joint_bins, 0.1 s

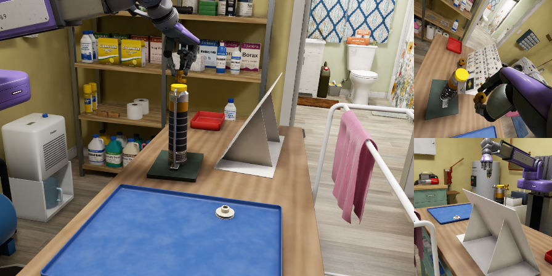R joints -2 103 88 31 -82 -55, 649 120 333, 0 1 -100, 53 85 0, 20, tips 14 30 121, 24 66 123, 6 65 123, -8 29 64, -17 31 56. Torso joints 705. Base. Camera 908 -838 503, -17 92 -34, 98 19 5

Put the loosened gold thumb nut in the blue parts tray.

130 125 125 123 136 136 14 128 128 128 128 128 128 128 128 128 128 128 128 128 128 128 128 128 128 128
